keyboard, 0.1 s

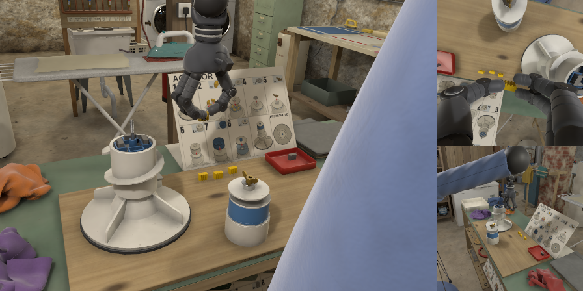R -16 329 824, -1 100 1, -84 0 -54, 16, tips 0 -21 159, 15 15 159, -15 20 161. Camera 576, 2 44 90, 100 -5 0

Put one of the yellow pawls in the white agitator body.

> a19 r14 s18 x15
